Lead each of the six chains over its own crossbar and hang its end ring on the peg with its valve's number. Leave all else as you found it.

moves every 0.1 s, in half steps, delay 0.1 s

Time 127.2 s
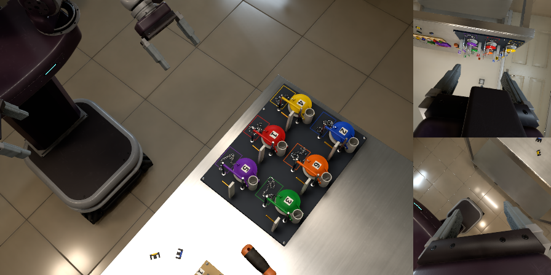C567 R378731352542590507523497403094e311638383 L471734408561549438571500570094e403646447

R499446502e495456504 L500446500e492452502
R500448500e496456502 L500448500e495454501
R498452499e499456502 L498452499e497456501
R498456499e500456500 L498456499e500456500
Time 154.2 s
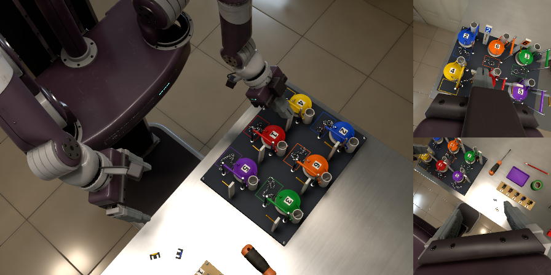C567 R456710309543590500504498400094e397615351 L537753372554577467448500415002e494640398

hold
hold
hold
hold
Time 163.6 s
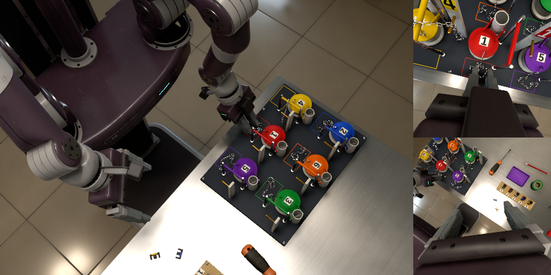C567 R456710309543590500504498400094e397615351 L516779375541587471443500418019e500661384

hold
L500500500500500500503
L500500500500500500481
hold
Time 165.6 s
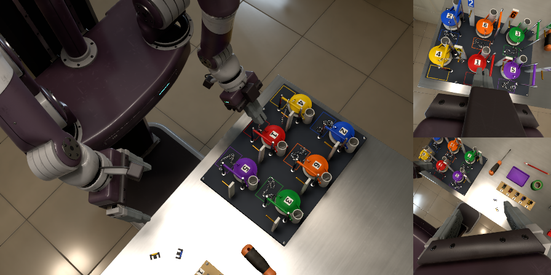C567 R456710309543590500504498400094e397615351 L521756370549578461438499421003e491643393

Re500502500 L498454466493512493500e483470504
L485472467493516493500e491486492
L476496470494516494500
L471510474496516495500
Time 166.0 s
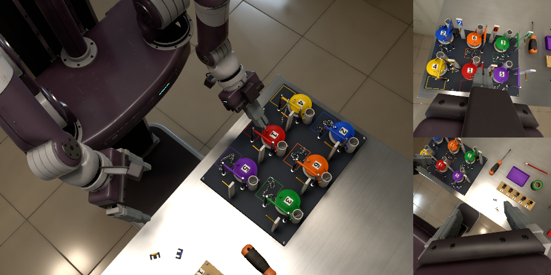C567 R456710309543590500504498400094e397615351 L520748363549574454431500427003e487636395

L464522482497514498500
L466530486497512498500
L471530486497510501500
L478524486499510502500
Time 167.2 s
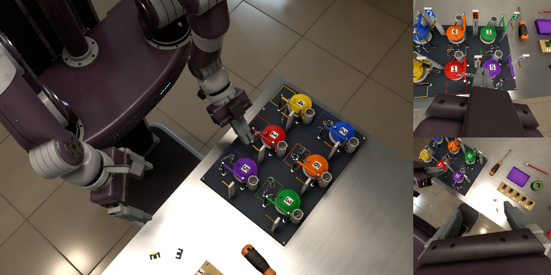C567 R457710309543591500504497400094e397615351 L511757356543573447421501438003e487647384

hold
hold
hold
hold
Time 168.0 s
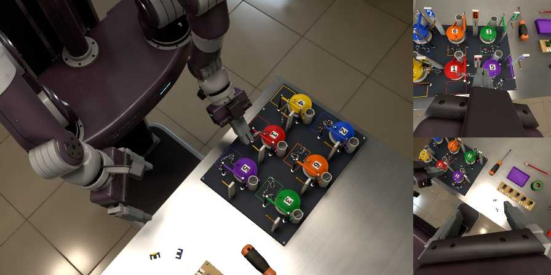C567 R457710309543591500504497400094e397615351 L511758356543573447421502438003e487647384

hold
hold
hold
hold
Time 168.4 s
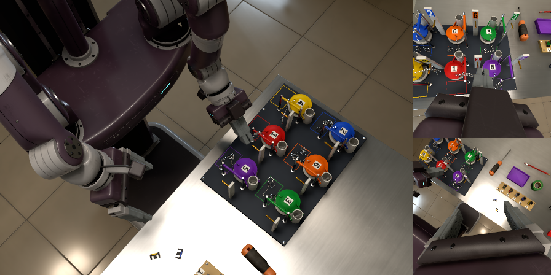C567 R457710309543591500504497400094e397615351 L511758356543573447421502438003e487647384

hold
hold
hold
hold
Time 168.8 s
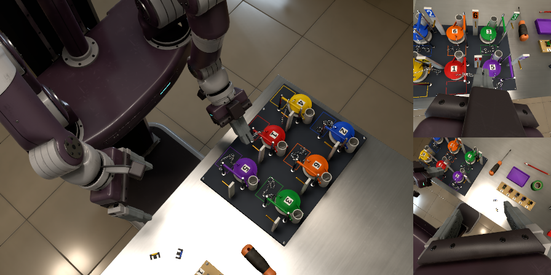C567 R457710309543591500504497400094e397615351 L511758356543573447421502438003e487647384

hold
hold
hold
hold
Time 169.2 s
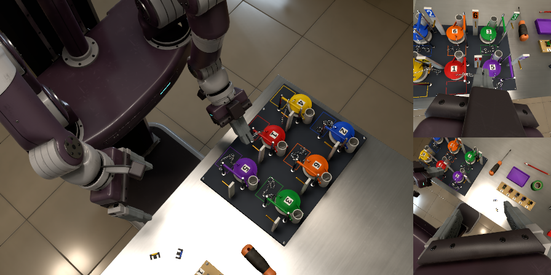C567 R457710309543591500504497400094e397615351 L511758356543573447421502438003e487647384

hold
hold
hold
hold
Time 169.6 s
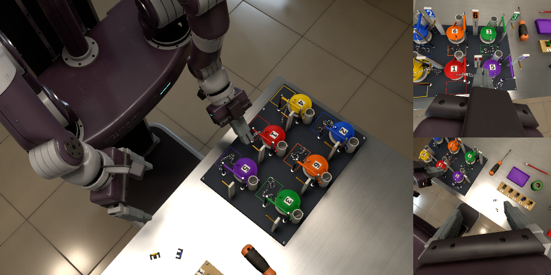C567 R457710309543591500504497400094e397615351 L511758356543573447421502438003e487647384

hold
hold
hold
hold
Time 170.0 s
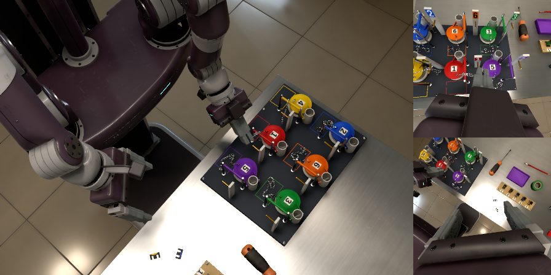C567 R457710309543591500504497400094e397615351 L511758356543573447421502438003e487647384

hold
hold
hold
hold
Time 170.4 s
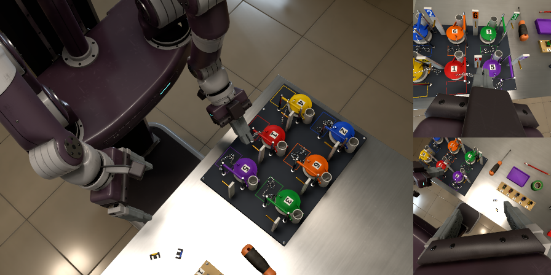C567 R457710309543591500504497400094e397615351 L511758356543573447421502438003e487647384

hold
hold
hold
hold
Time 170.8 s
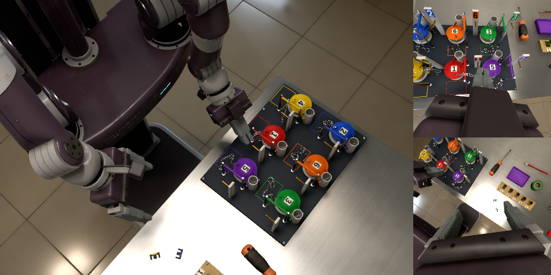C567 R457710309543591500504497400094e397615351 L511758356543573447421502438003e487647384

hold
hold
hold
hold
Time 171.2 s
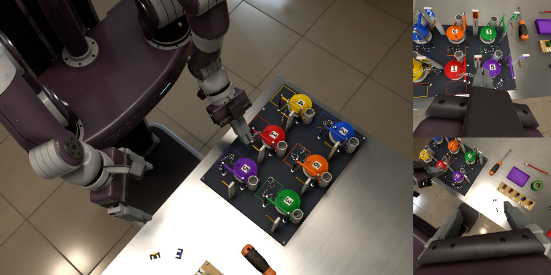C567 R457710309543591500504497400094e397615351 L511758356543573447421502438003e487647384

hold
hold
hold
L499494502499498502500
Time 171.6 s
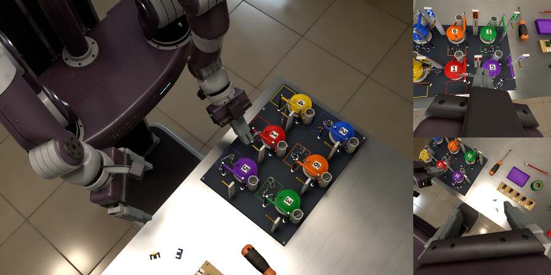C567 R457710309543591500504497400094e397615351 L511758356543573447421502438003e487647384

L510490514499492502500
L519484526502486501500
L527478536505484503500
L531478544510482506500
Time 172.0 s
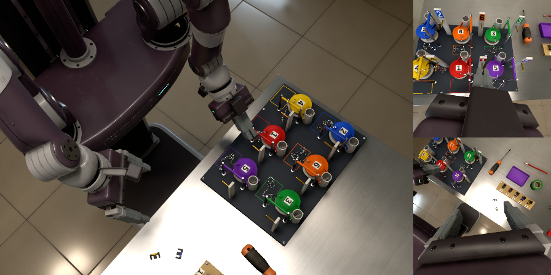C567 R456710309543590500504498400094e396615351 L514755360546573450425501433003e489645386

L533482549514482511500
L533490549516482515500
L534496548520482517500
L534504543517482518500
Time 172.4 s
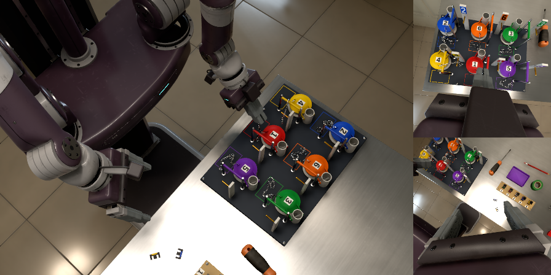C567 R456710309543590500504498400094e397615351 L521752370544582463434502425003e490637394

L534510536514484516500
L525518528510488511500
L513524520507492507500
L495530518
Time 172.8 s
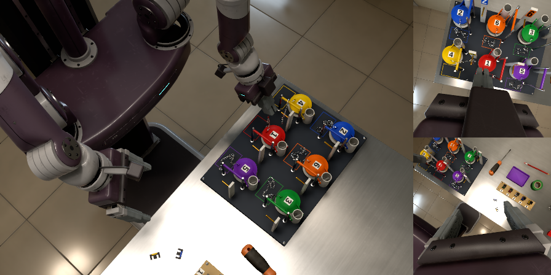C567 R456710309543590500504498400094e397615351 L527755376539589474441502419003e494636398

L483532520502496501500
L474532522
L471534519
L469534511500504500500
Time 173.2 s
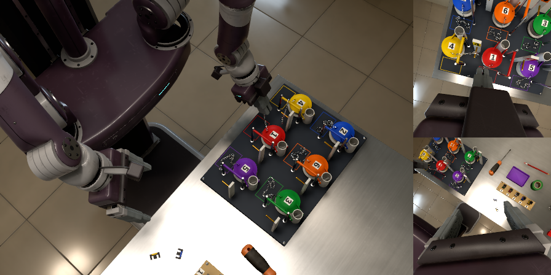C567 R456710309543590500504498400094e397615351 L523762380538589476443503418003e498641396

L471536501500506500500
L475536487500510500500
L482536476500512500500
L488536474500512500500
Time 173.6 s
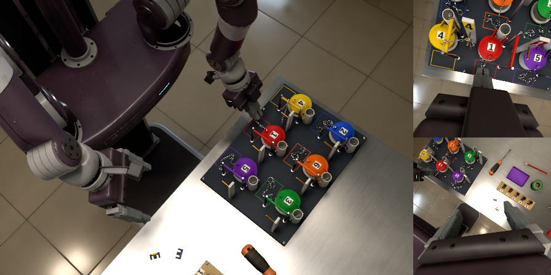C567 R456710309543590500504497400094e397615351 L518770379537589475439503421003e501649391

L492536476498510499500
L493528481498508499500
L495516490500506500511
L498506496
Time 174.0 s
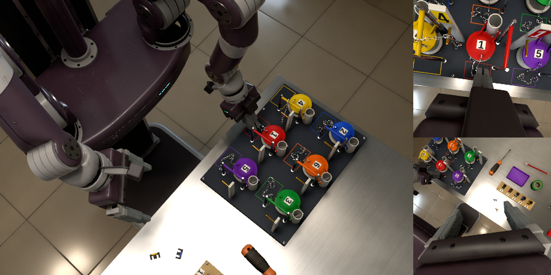C567 R456710309543590500504498400094e397615351 L517777374536589472434503425003e503657385

hold
hold
hold
hold
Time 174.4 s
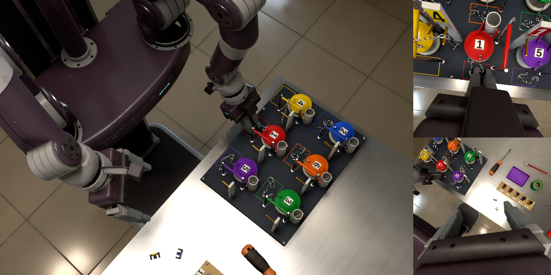C567 R456710309543590500504498400094e397615351 L517778374535589472433503426014e503658385

L500496500
L500490500
L502482504502498504500
L506474509505496508500
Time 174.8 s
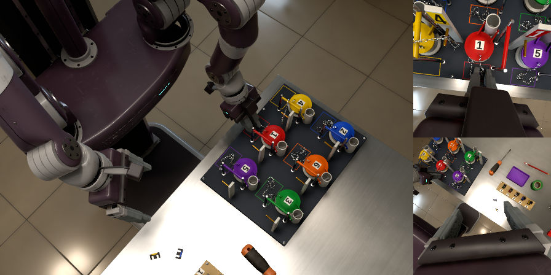C567 R456710309543590500504498400094e397615351 L517777374535589472433503426014e503657385

L512470515510496511500
L516470520513496513500
L514476519513496513500
L510484514508496510500
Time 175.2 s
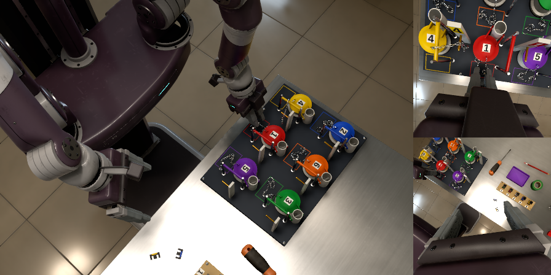C567 R456710309543590500504498400094e397615351 L519771377529594479435503424014e502649389

L506492506504498505500
hold
hold
L497498501
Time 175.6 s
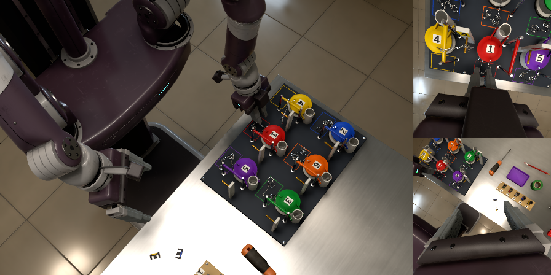C567 R456710309543590500504498400094e397615351 L521769379526595482436503423014e502646391

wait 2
L501504503497500498500
L501508503493500496500
L501514503489500491500
L501518503484500488500
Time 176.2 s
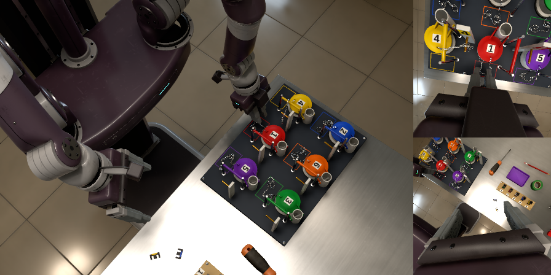C567 R456710309543590500504498400094e397615351 L520770379527594480436502423014e503647392

L502522504486500489500
L504524500491500492500
L504518498496500495500
L502510497
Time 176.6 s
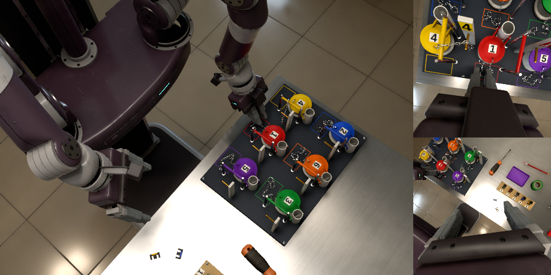C567 R456710309543590500504498400094e397615351 L521775379534590472436500423014e507654392

L501504498
hold
L499500502
hold
hold
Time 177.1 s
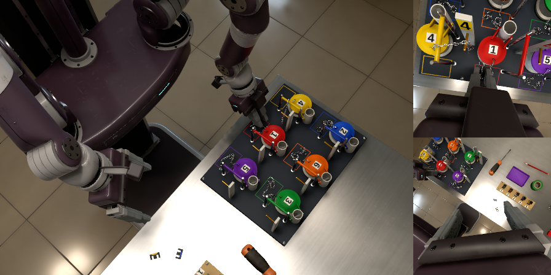C567 R456710309543590500504498400094e397615351 L522777379534589472436500423014e508656392

hold
L500502500498500499500
L503508499
L504510498
L504508498
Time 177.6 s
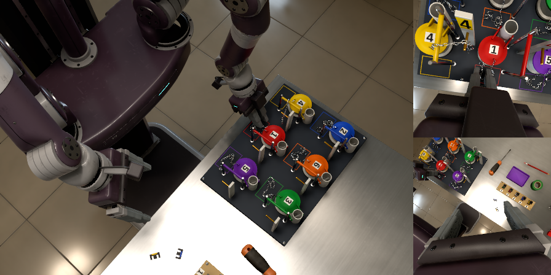C567 R456710309543590500504498400094e397615351 L522778379535589471436500423014e508658392

L504506498
L501506498
L501504498
L501504498
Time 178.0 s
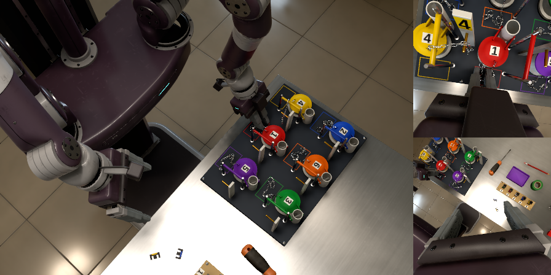C567 R456710309543590500504498400094e397615351 L523779378535589471436500423013e509659391

hold
hold
L501504498500500500487
hold
hold
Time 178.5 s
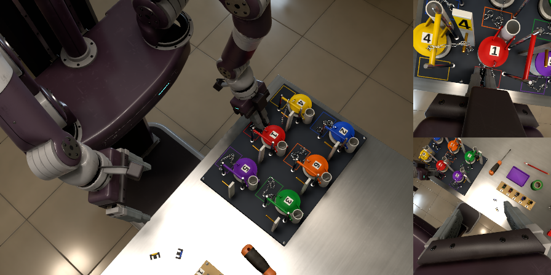C567 R456710309543590500504498400094e397615351 L523779378535589471436500423003e509659391

hold
hold
hold
L499498502
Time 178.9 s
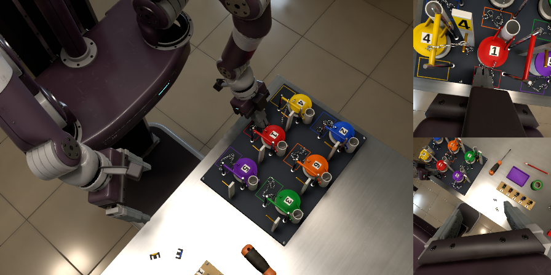C567 R456710309543590500504498400094e397615351 L523779378535589471436500423002e509659391

L496490502
L492480505498500499500
L491468506
L492458502498500496500
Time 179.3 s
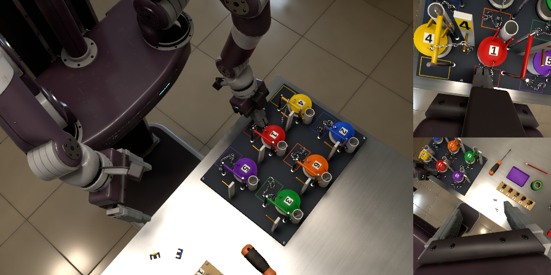C567 R457710309543590500504498400094e397615351 L522777379535589470436500423002e508657392

L496448495497500493500
L503440481495500492500
L509436470494500491500
L510434466492500490500
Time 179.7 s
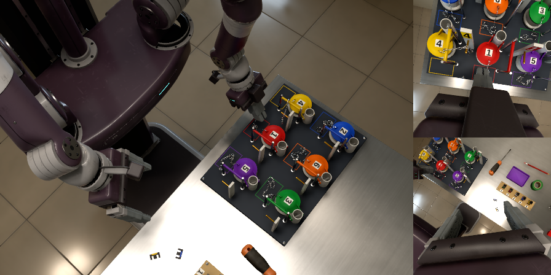C567 R456710309543590500504498400094e397615351 L522767377538587468436500423002e502648394

L509434463492502490500
L505434463492504490500
L500436462493506493500
L491448461494508494500
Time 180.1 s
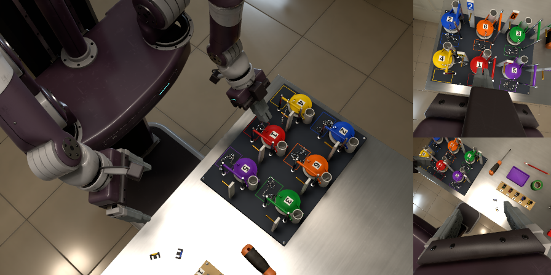C567 R456710309543590500504498400094e397615351 L523753370544582464435501424002e492637395

L484462461493510496500
L475480465493514496500
L469492471495514497500
L465504477498514499500
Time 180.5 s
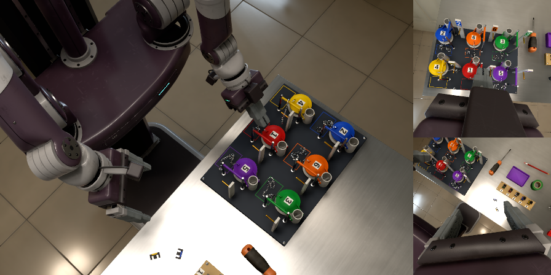C567 R456710309543590500504498400094e397615351 L520745362544579457430500428002e484632397

L466512483500512500500
L472518492499510502500
L478520498499508502500
L486518500
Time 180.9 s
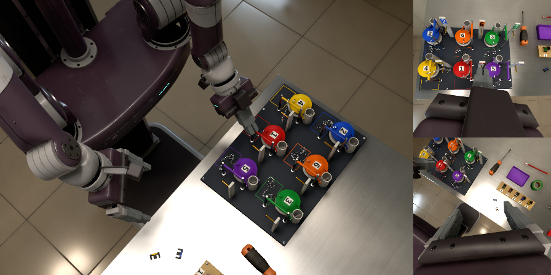C567 R456710309543590500504498400094e397615351 L513747358541578453424500434002e483634393

L492516502500502500500
L495512504
L498508503
L499504502
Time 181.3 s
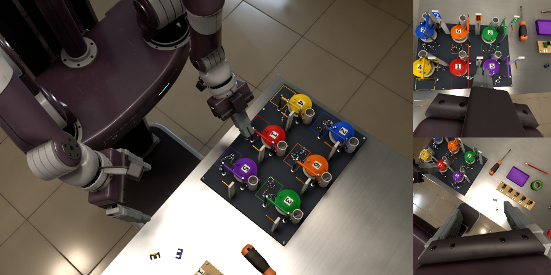C567 R456710309543590500504498400094e397615351 L511751358540578452423500436002e484637391

hold
hold
hold
hold
